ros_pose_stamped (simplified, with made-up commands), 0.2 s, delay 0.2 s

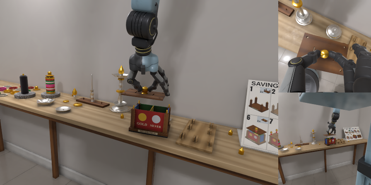R 602 -296 210, 50 -6 -86, 1 -100 8, 21, tips 0 -23 175, 30 95 176, 0 21 178, -30 95 176. Base. Camera -143 -328 363, 97 7 -23, 9 -99 6
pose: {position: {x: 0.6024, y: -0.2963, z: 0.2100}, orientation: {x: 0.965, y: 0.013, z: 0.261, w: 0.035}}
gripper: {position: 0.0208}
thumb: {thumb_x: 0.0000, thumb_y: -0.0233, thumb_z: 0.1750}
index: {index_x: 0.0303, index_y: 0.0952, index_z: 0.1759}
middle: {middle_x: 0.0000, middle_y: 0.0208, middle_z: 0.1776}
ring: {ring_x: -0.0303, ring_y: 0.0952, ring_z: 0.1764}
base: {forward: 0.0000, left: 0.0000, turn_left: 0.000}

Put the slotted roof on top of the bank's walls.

pose: {position: {x: 0.5865, y: -0.3349, z: 0.1791}, orientation: {x: 0.964, y: 0.026, z: 0.261, w: 0.032}}
gripper: {position: 0.0059}
thumb: {thumb_x: 0.0000, thumb_y: -0.0024, thumb_z: 0.1658}
index: {index_x: 0.0303, index_y: 0.0948, index_z: 0.1761}
middle: {middle_x: 0.0000, middle_y: -0.0125, middle_z: 0.1616}
ring: {ring_x: -0.0303, ring_y: 0.0951, ring_z: 0.1765}
